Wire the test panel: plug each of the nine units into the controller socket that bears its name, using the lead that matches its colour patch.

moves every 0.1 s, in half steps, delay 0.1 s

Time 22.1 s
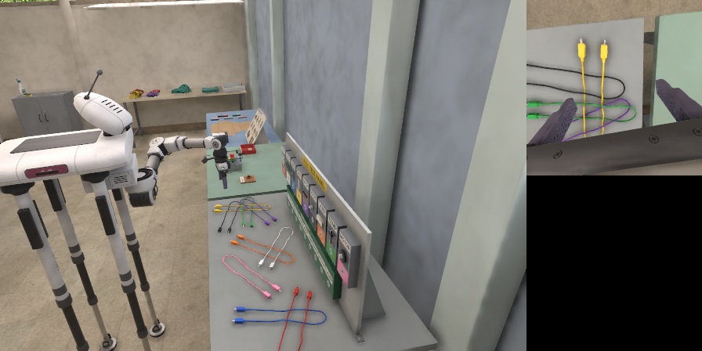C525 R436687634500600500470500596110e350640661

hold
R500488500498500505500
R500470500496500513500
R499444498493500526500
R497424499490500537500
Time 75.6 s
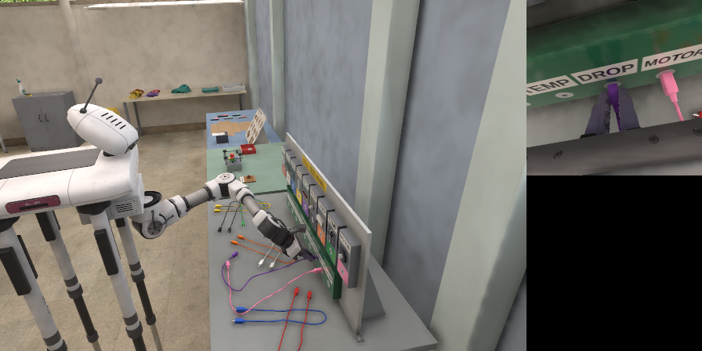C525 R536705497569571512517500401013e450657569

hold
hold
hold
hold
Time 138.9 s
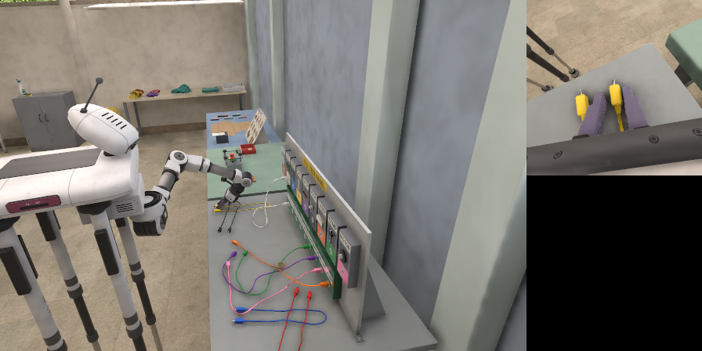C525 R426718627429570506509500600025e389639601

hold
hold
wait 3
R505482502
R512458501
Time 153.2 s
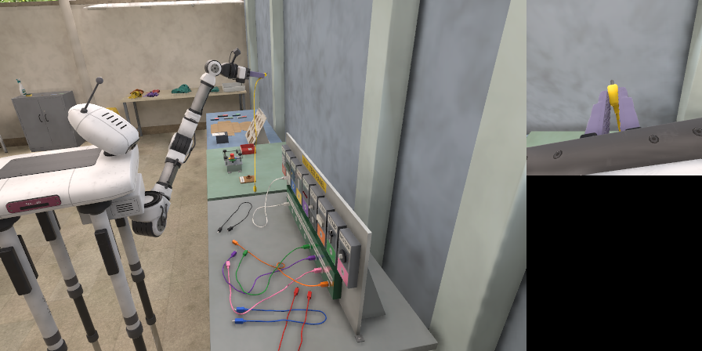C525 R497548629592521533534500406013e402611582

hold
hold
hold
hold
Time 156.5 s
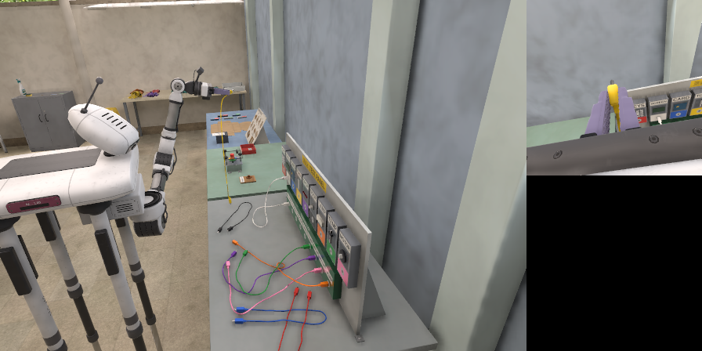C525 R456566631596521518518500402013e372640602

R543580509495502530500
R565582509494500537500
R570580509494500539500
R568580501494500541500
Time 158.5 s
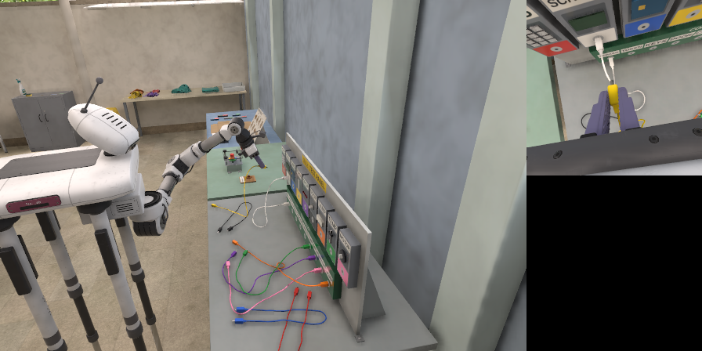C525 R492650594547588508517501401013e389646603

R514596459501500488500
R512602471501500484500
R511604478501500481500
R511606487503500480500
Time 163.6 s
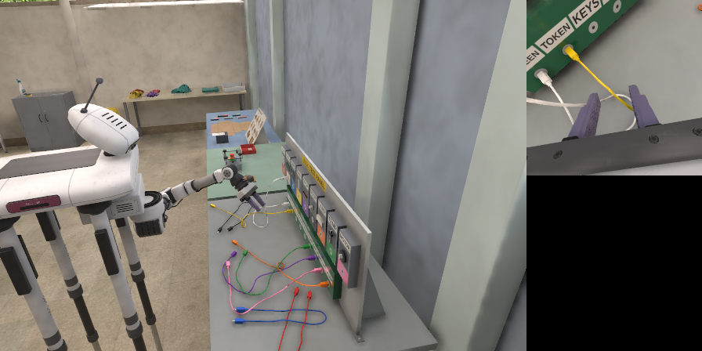C525 R486696581561572467452500412041e367689603

R443502491501568502500
R443502491499568503500
R446502492501566502500
R447502494501566502500
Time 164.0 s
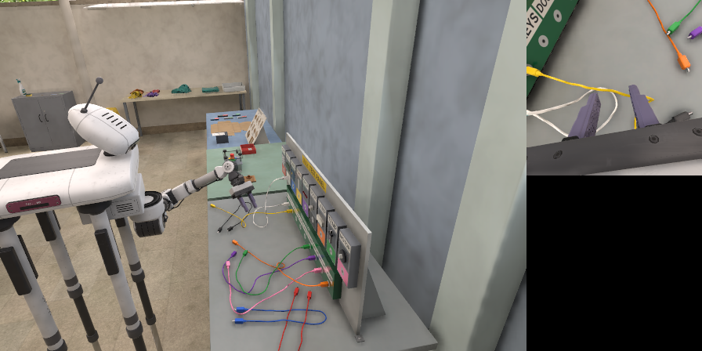C525 R474696579539573444418500443041e369690603

R452502494501568502500e533474507
R454500495501568502500e524444512
R457500495503566501500e516418514
R460500496503566501500e522410511
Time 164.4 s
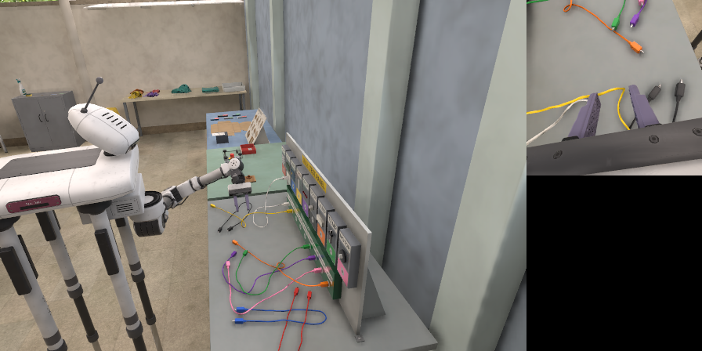C525 R465696578513573433402500481041e374685605

R464502496503566501500e531408507
R467504497503566501500
R470508498502564499500e532418497
R471518497502560499500e530412493
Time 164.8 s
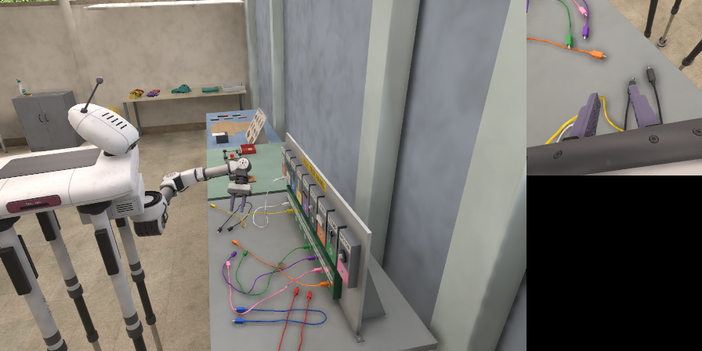C525 R456696577478575437405500533041e380668606

R476526497502548499500e523430492
R484538495502532499500e515468494
R491532496502518499500e507480496
R495518498e504490498
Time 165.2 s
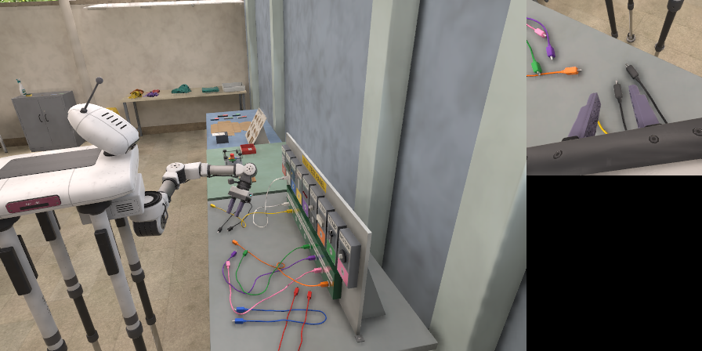C525 R451702576459575449422500562041e385655605

Re502496499
hold
hold
R498520492500496500484e497492499
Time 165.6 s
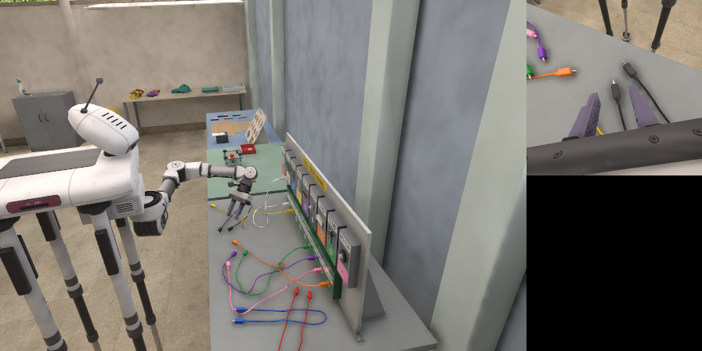C525 R451704576457576450424500565041e385654605

R492540484500494500500e493490499
R489552483500494500500e489500501
R490552485500494500500e490514503
R494548488e493520504
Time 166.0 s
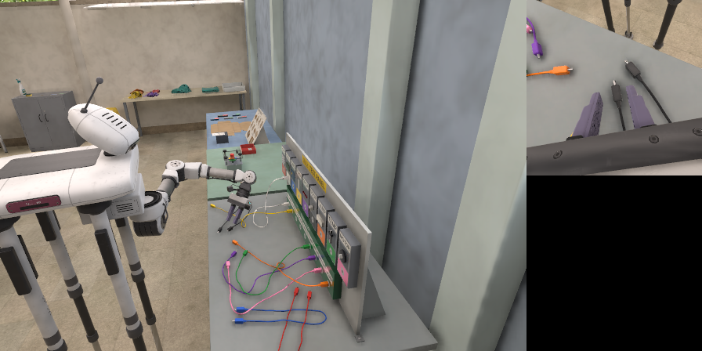C525 R450711574459576449422500563027e384653605

R496538493e499518503
R498520496
R499508498
hold
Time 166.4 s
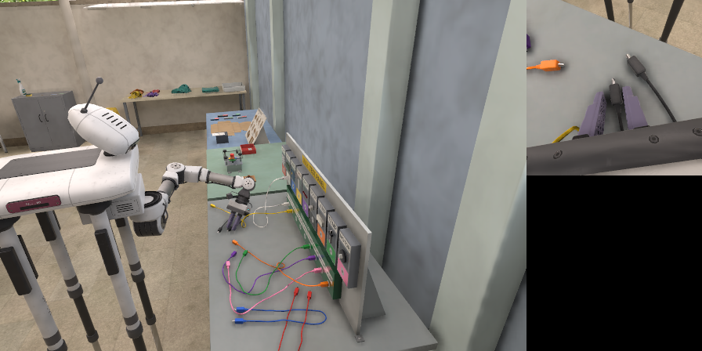C525 R449718572460575448421500561025e384656606

R499506498500500500475
hold
hold
hold
hold
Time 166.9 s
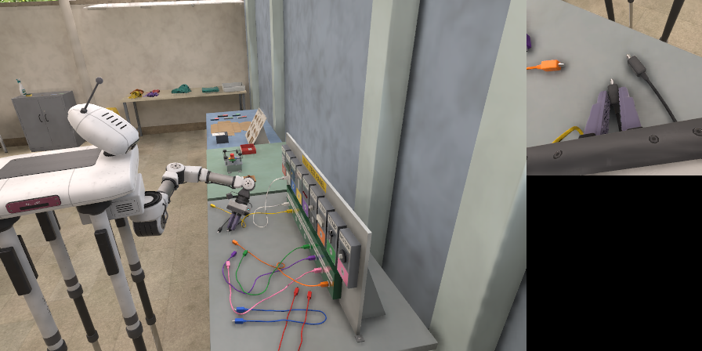C525 R449718572460576448421500561013e383656606

hold
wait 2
Re495518503
Re489546506
Re489562506
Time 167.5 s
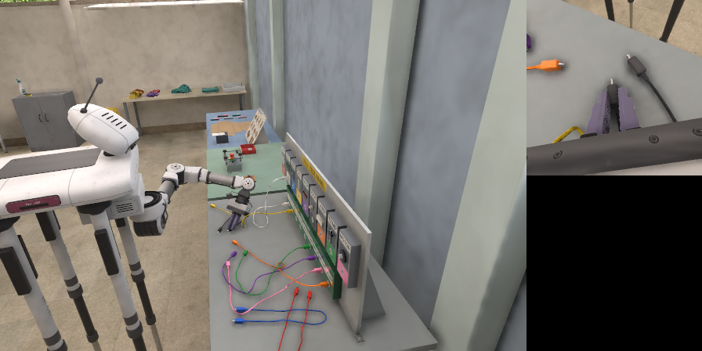C525 R449718572460576448421500561013e383657606

hold
hold
hold
R498496492500488500500
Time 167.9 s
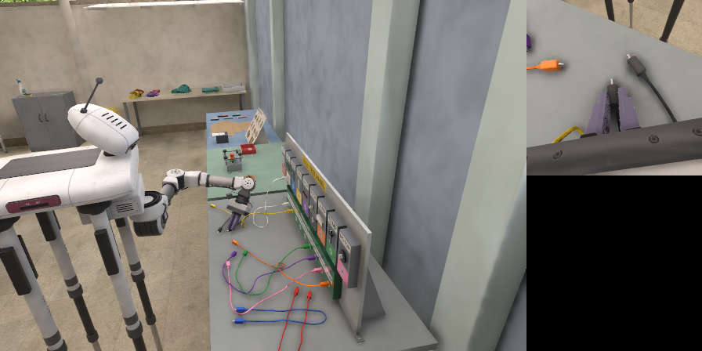C525 R449718572460576448421500561013e382665606

R500484482500476500500
R502466470500460500500
R507454462500448500500
R515452460500440500500
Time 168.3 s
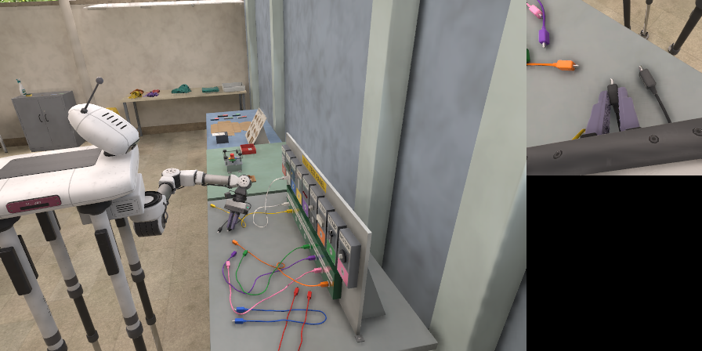C525 R449713567471576442410500544013e377663606

R525454458499436498500
R534456457497436499500
R539460457497436499500
R546462458499436498500e469574501
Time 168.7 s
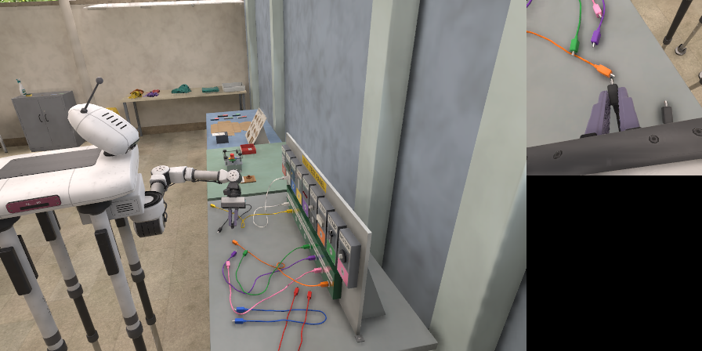C525 R455704559499576435400500501013e366659605

R549464461500434500500e476572501
R556468464497434499500e481518499
R555470467500434500500
R558478468500436500500
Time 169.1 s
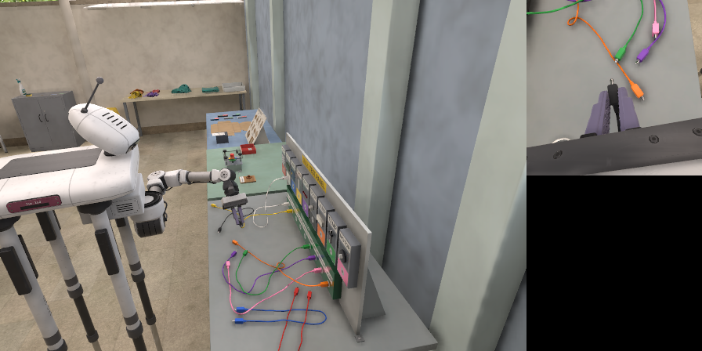C525 R465697551528575441410500457013e361665605

R561484475500436500500
R566492484499434498500
R569498489502434499500
R571506494502434499500e556398478
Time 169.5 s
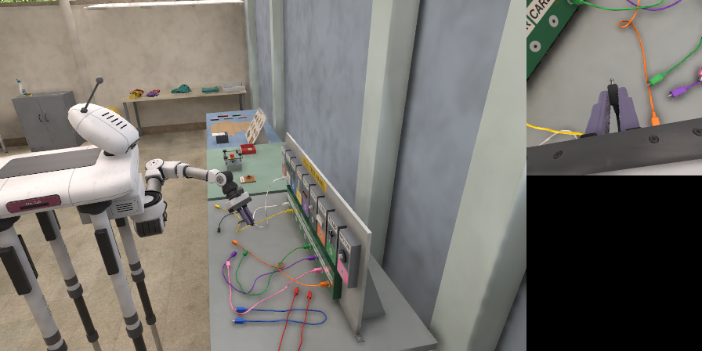C525 R476694547549576456434500425013e362649603

R576510499500436500500e576438485
R581514503500436500500e593492501
R584516506500436500500e612528507
R588520508501440497500e620532501
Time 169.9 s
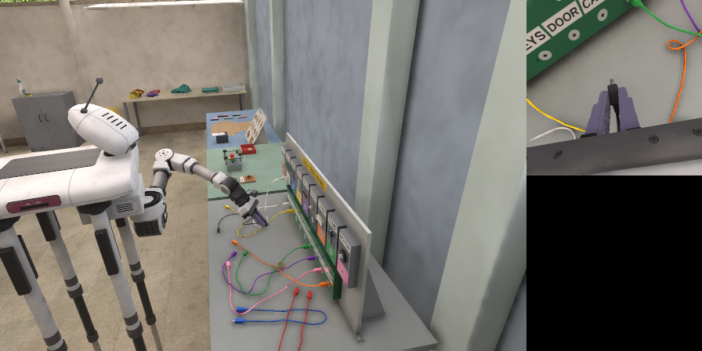C525 R493696546563576485478499403013e376636601

R589524510501446497500e620516487
R584526510502460499500e609510479
R578528511503472501500
R563526512503484501500
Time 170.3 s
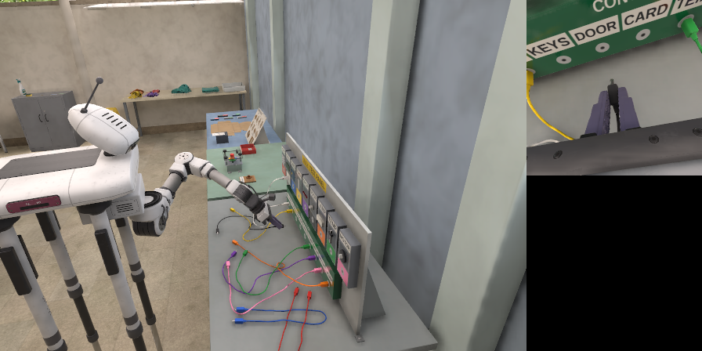C525 R508700547566575505508499400013e399641600

R548522511503490501500
R527512508
hold
hold
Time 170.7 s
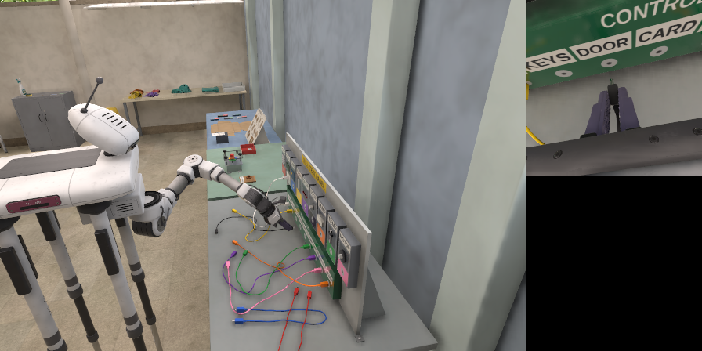C525 R518704549564576511517500401013e410644597

R500500500
hold
hold
hold
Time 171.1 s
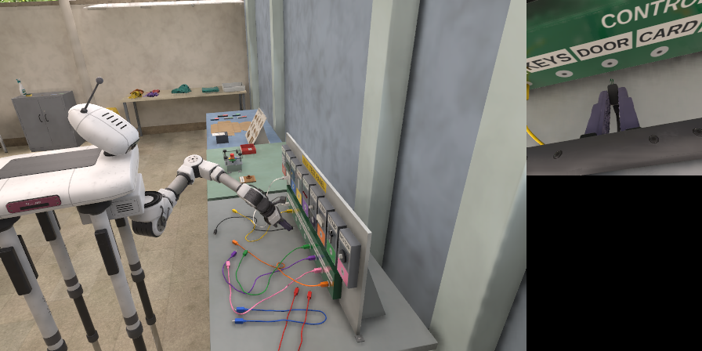C525 R519704549564576511517500401013e410644597

hold
hold
hold
hold
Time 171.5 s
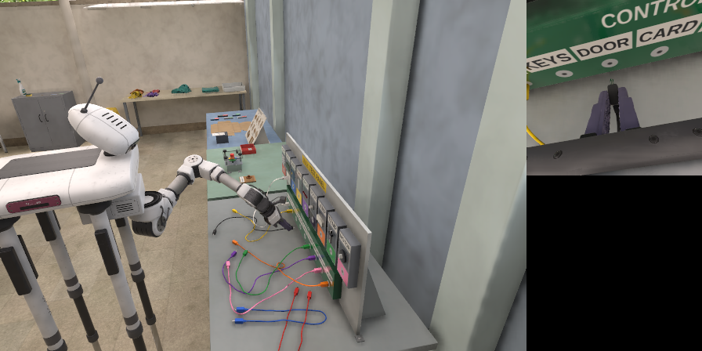C525 R519705549564576511517500401013e410644597

hold
R513502502499500498500
R525502505
R530502505501502497500
R527500504
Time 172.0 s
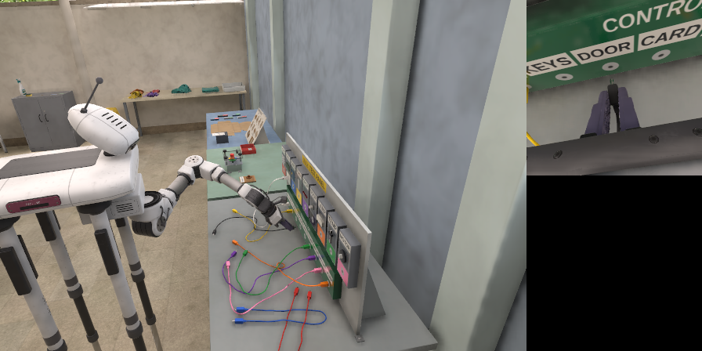C525 R520705550565575511517500401013e411645597

R525498505
R527498504
R527500504
R529500508
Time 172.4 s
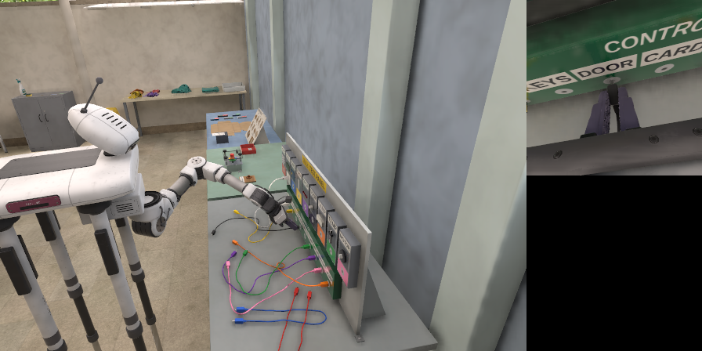C525 R526705550565575510515500401013e414646596

R524500508501498497500
hold
hold
hold
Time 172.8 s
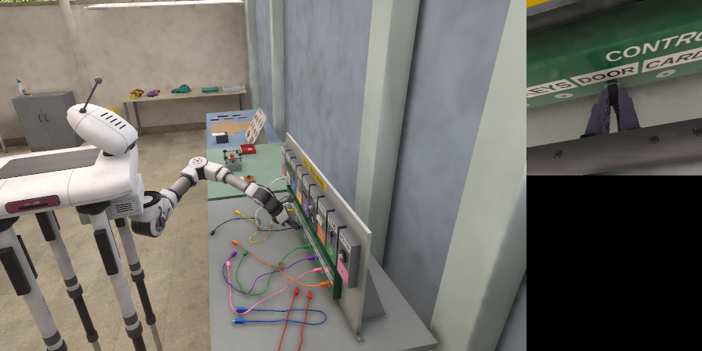C525 R527705551564576510516500401013e416646595

R509500504
R498500501
R496500500
hold
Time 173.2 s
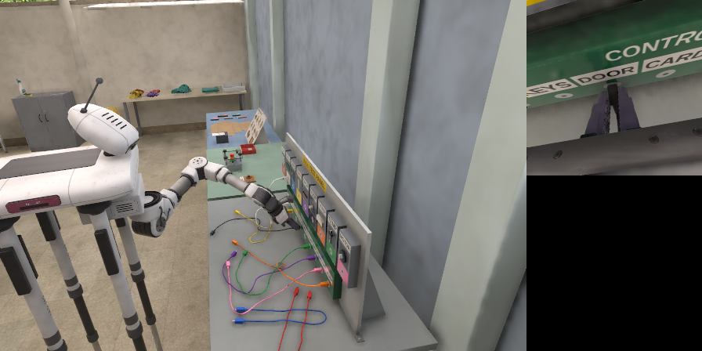C525 R527705551565575511516500401013e415646595

hold
R498500501500500500517
hold
hold
hold
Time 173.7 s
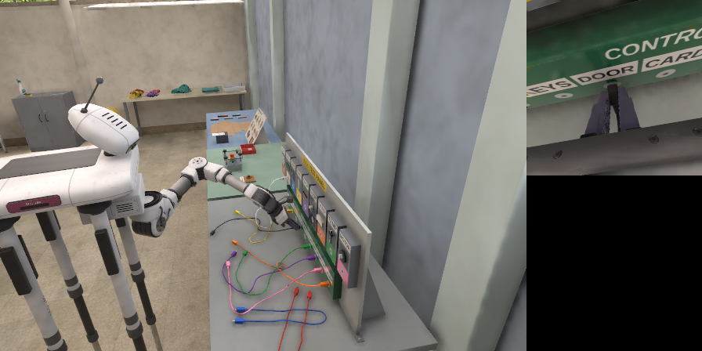C525 R527705551566574511516500401013e415647596

hold
hold
R497496499
R483482498500494500500
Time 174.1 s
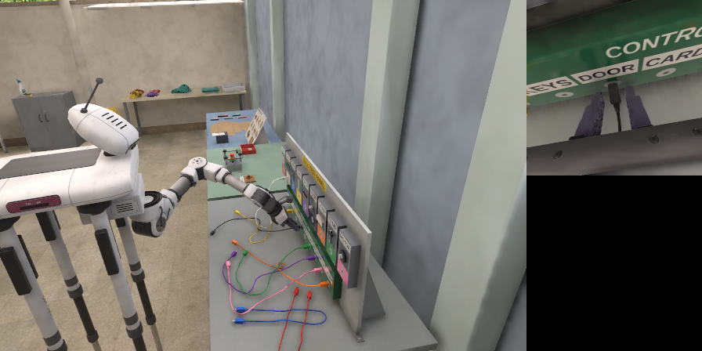C525 R527705551566574511516500401030e415647596

R469464492500488500500e487466496
R457448469500480500500e498458488
R454444443499474498500e522480482
R463454416499470498500e555488467
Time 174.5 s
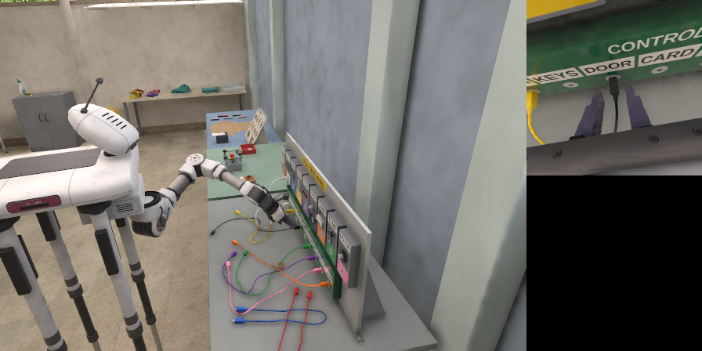C525 R521698548565574516524500403030e413641595

R475468400500470500500e581488449
R487478389502472499500e603502433
R493484387502472499500e608508421
R497490386500472500500
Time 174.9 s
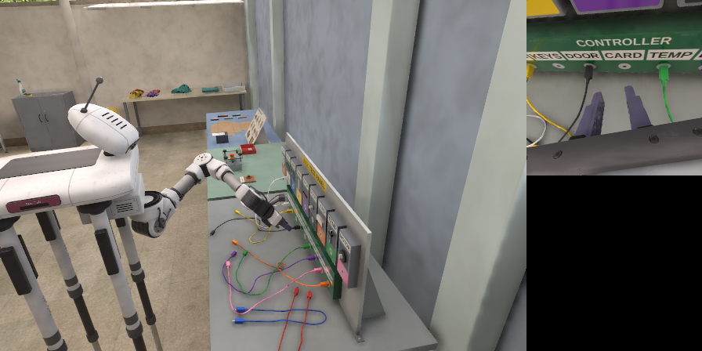C525 R516691529561574529543500410030e428640586

R500492387500472500500
R502496386502474499500
R504498387502474499500e572480374
R506498386501474497500
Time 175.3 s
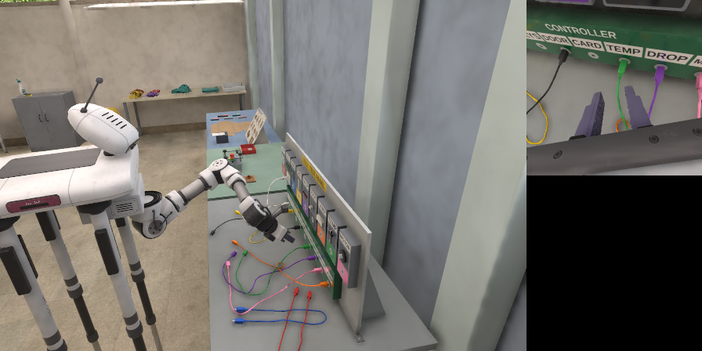C525 R516689506555573541560500420030e448639565

R508496385501474497500
R509500387500474500500
R509502387500472500500
R509506387502472499500e522502356
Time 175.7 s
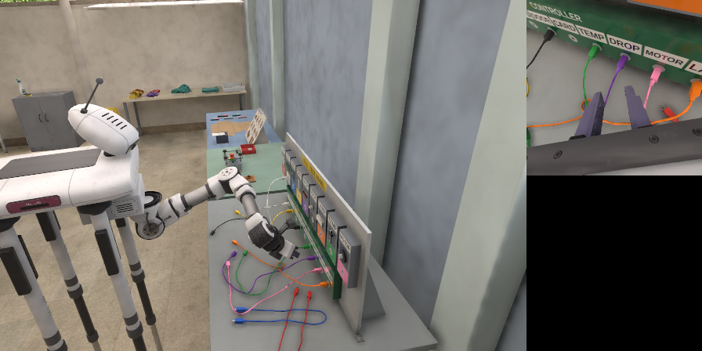C525 R518689483546572551574500432030e460638538

R509510387502472499500e509502349
R510516389501472497500e498512350
R512530392501472497500e488526346
R515552408502472499500e479538351
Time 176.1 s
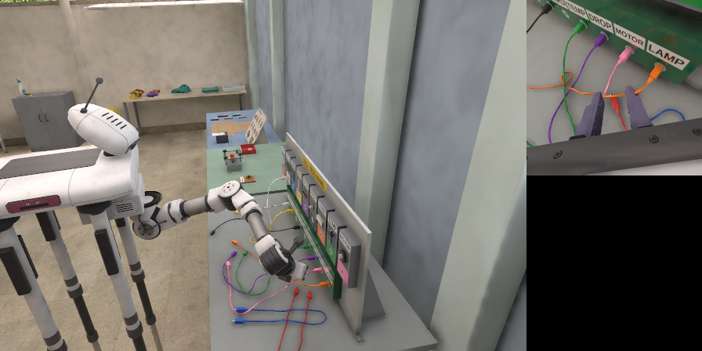C525 R520691460535572560586501449030e464640508

R517570428501472497500e474558369
R520584465499476498500e483570412
R522584500499480498500e493566452
R522562529500488500500
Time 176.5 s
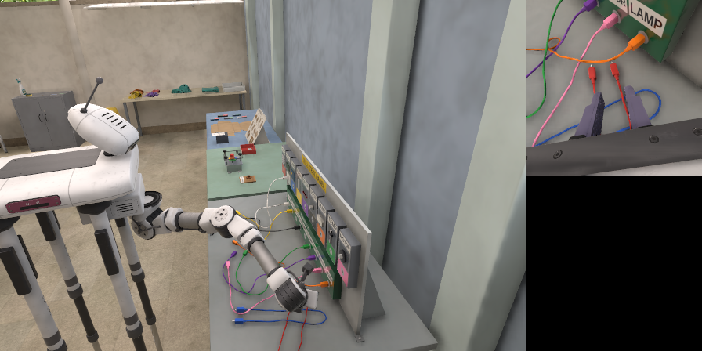C525 R522701446524571566594500466030e460651481

R518536538500494500500
R510512528
R504504512
R500500500
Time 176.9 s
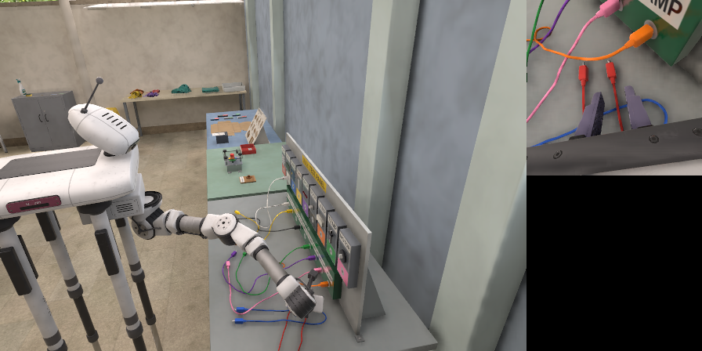C525 R526712451519571568596500474030e461657482

hold
R500500504500500500495
R503502519500498500500
R506504533500494500500
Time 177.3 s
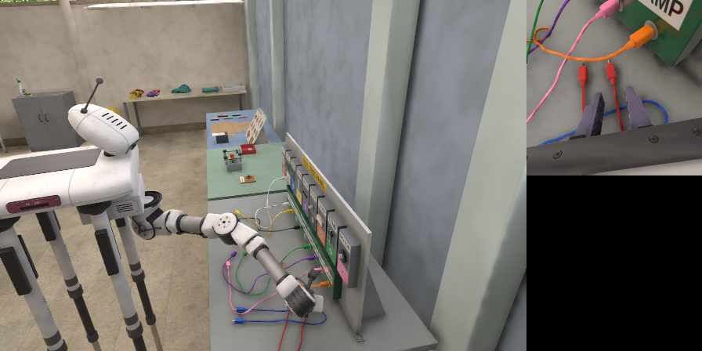C525 R526712452519571568596500473030e461656483

R507514535500494500500
R505522527500496500500
R504526521
R505520522
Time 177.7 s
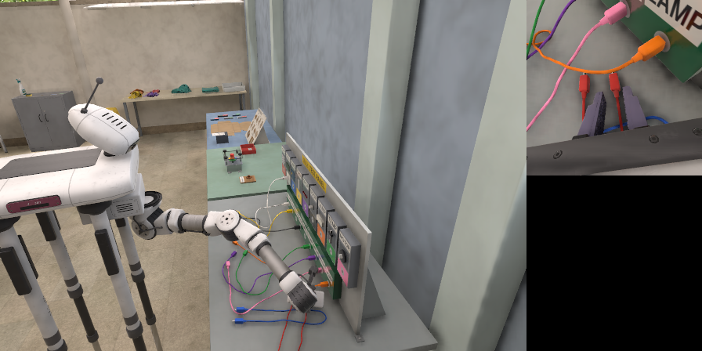C525 R527715458517571569597500476025e463657488

R507514526
R507508526
R504504516
R502504508
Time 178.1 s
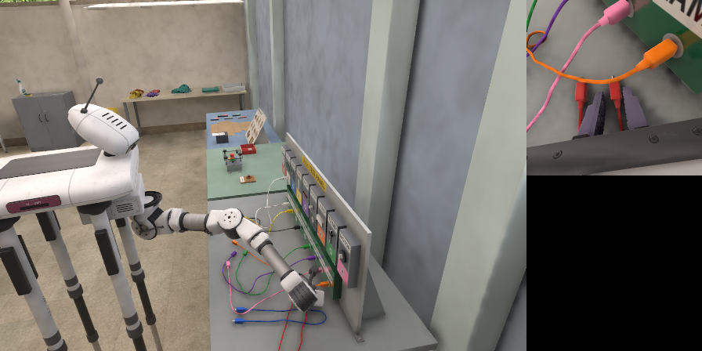C525 R528718462517571569597500477025e464657492

hold
R501504502500500500475
hold
hold
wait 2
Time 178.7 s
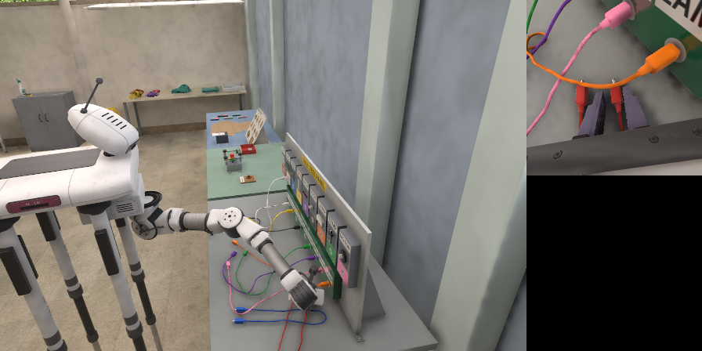C525 R528718463516571569597500477023e465657493

hold
hold
hold
R496498479
R491490457
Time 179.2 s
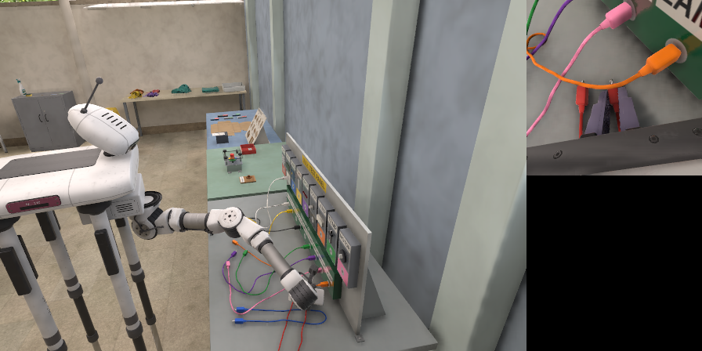C525 R528718463516571569597500477013e465657493

R485482436
R483474432
R479462430500506500500
R478448432502512499500
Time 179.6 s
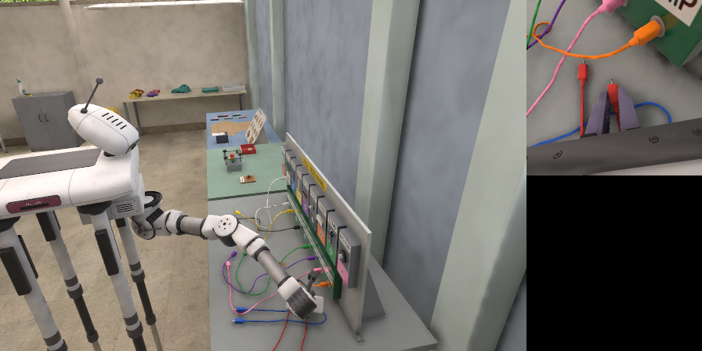C525 R526714451517571569597500476013e461658482

R478424441502520499500
R479404452502524499500
R480394461502530499500
R481392463502532499500
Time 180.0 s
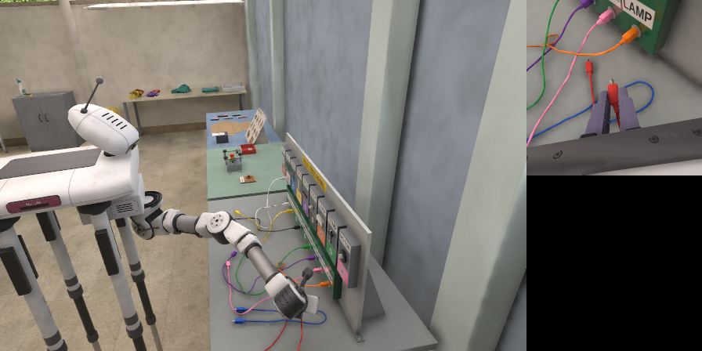C525 R522697439527570566593500462013e457651476

R481392465504536498500
R484392465507536496500
R485390467509538495500
R486388469508540494500
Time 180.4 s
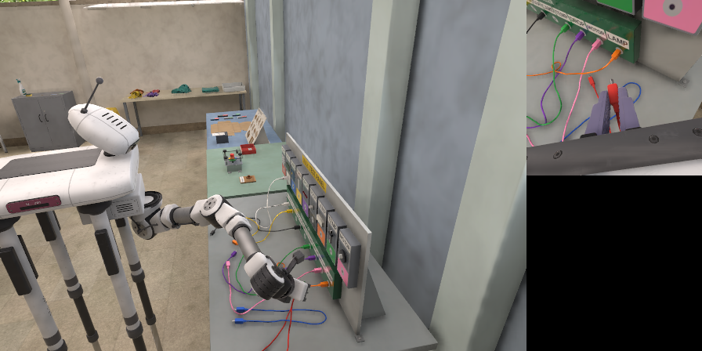C525 R518678433542568560582500443013e454636479

R487388471507544492500
R487388471507544492500
R489388470507544492500e487456532
R489386470506544490500e501476536
